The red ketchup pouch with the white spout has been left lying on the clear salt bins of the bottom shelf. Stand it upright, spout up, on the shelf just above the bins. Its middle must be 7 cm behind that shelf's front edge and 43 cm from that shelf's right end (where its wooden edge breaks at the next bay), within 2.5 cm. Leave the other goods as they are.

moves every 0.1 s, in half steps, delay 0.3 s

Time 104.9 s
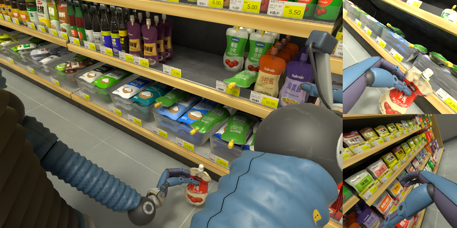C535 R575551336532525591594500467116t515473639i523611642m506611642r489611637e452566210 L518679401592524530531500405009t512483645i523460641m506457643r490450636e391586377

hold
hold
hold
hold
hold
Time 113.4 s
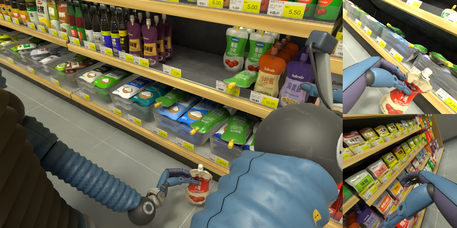C535 R575551336532525591594500467116t515473639i523611642m506611642r489611637e452566210 L518679401592524530531500405007t512481645i522462640m506457643r490450636e391586377

hold
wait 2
Le509500515
Le515498533
Le521496545
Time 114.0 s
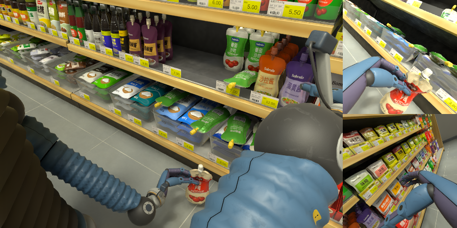C535 R575551336532525591594500467116t515473639i523611642m506611642r489611637e452566210 L518679401592524530531500405007t512481645i522462640m506457643r490450636e391586377

Le523496546
Le526494545
Le528494544
Le531492543
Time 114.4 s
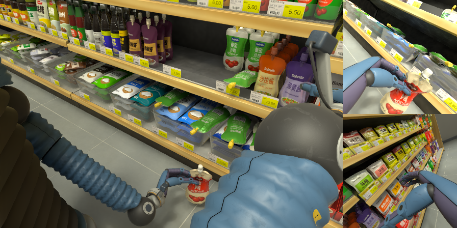C535 R575551336532525591594500467116t515473639i523611642m506611642r489611637e452566210 L519679401592523530531500405007t512481645i522462640m506457643r490450636e394585385

Le530492540
Le534490537
L500496500e535488534
L500498500e534490522
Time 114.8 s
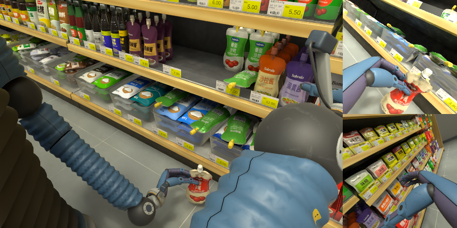C535 R575551336532526591594500467116t515473639i523611642m506611642r489611637e452566210 L518679401592523530531500405007t512481645i522462640m506457643r490450636e399583395

L499506502e524496505
L498514499e519500487
L498518499e518502475
L501516498e519502473
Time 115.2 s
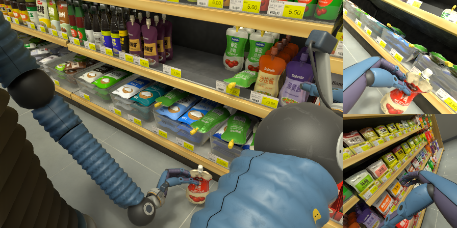C535 R575551336532526591594500467116t515473639i523611642m506611642r489611637e452566210 L518680401593523530531500405007t512481645i522462640m506457643r490450636e405581400

L498516499
L496512498
L498504499
hold
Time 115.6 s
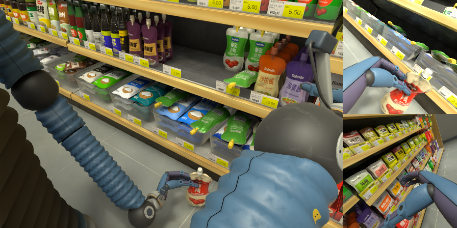C535 R575551336532526591594500467116t515473639i523611642m506611642r489611637e452567210 L518684401593523530531500405007t512481645i522462640m506457643r490450636e408581396

hold
hold
L499498502
L499500502
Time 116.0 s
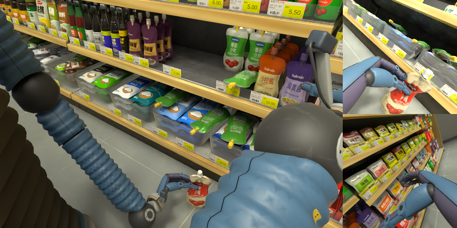C535 R575551336532525591594500467116t515473639i523611642m506611642r489611637e452566210 L518686401593523530531500405007t512481645i522462640m506457643r490450636e409581394

L500502500
L500502500
Lt503485500
hold
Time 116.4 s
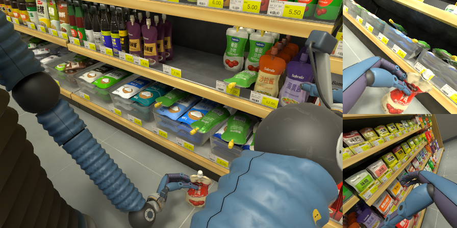C535 R575551336532526591594500467116t515473639i523611642m506611642r489611637e452567210 L518687401592524530531500405007t512481645i522462640m506457643r490450636e410581393

hold
Lt503485500
hold
L501498498r500499501
L499498497t503492501i500498500m500499498r500494501
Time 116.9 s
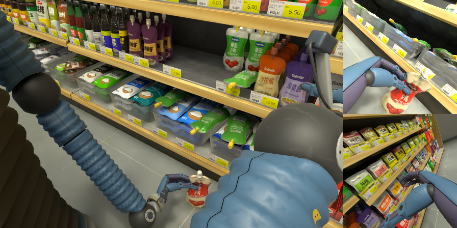C535 R575551336532525591594500467116t515473639i523611642m506611642r489611637e452567210 L518687401592523530531500405006t513479645i523461641m506457643r490451636e410581393

L500498496t502505500i502481502m500481500r500488501
L500496496t502514499i502471502m500467501r499475501
L502496495t501515498i501471499m500474498
L502496495t500512499i498477498m500484498r500487500
L502494495t500504499i498490499m500496498r500495500
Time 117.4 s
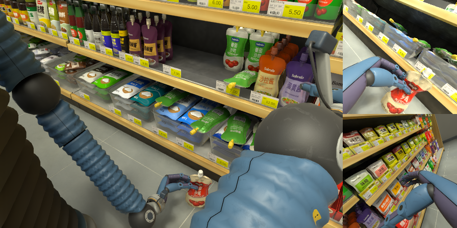C535 R575551336532525591594500467116t515473639i523611642m506611642r489611637e452567210 L518687401593523530531500405030t515484645i525442643m506437644r490436637e411581392

L501492494t500501500i498498500
L501492494
L501494494i500502500
L502494496
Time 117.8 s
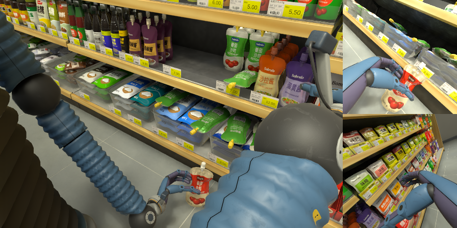C535 R575551336532525591594500467116t515473639i523611642m506611642r489611637e452567210 L519687400593523530531500405058t515494644i523421642m506422642r489423638e411582392

L504494495
L506494496
L511494496
L514496498
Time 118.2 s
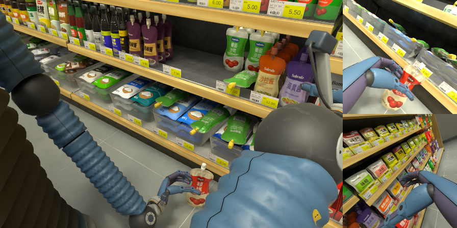C535 R575551336532525591594500467116t515473639i523611642m506611642r489611637e452567210 L519686398593523530531500405057t515494644i523423642m506422642r489422638e411582391

L519496498
L519498498
L512498497
L508498497
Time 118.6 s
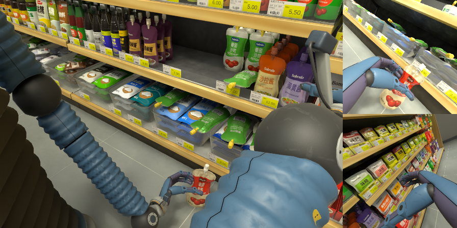C535 R575551336532525591594500467116t515473639i523611642m506611642r489611637e452567210 L522686398593523530531500405057t515494644i523423642m506422642r489422638e413581389

hold
hold
hold
hold
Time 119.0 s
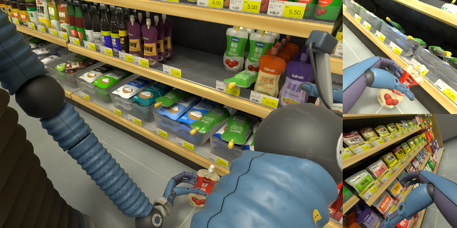C535 R575551336532525591594500467116t515473639i523611642m506611642r489611637e452567210 L524686397593523530531500405057t515494644i523423642m506422642r489422638e416581387

L500496500
hold
hold
hold
hold
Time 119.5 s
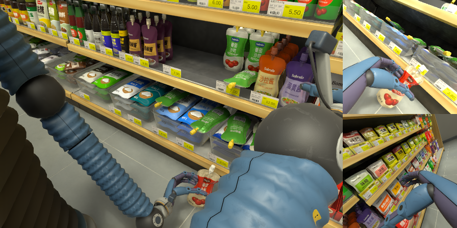C535 R575551336532525591594500467116t515473639i523611642m506611642r489611637e452567210 L524686397593523530531500405057t515494644i523423642m506422642r489422638e416581387

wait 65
L498496499
L496496498
L493498497
L491498496
L488496492
L486496492
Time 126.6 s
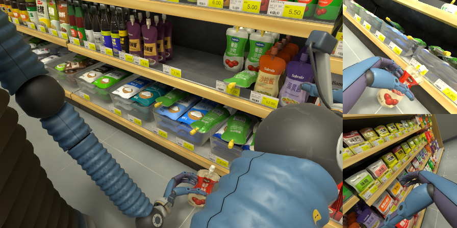C535 R575551336532525591594500467116t515473639i523611642m506611642r489611637e452567210 L524686397593523530531500405057t515494644i523423642m506422642r489422638e415581387

L484498491
L484498491e497500501
L486496492
L488494492
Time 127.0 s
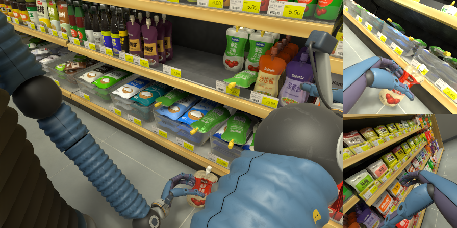C535 R575551336532525591594500467116t515473639i523611642m506611642r489611637e452567210 L521686395592523530531500405057t515494644i523423642m506422642r489422638e413581388

L488496492
L490498493
L494498495
L495496498
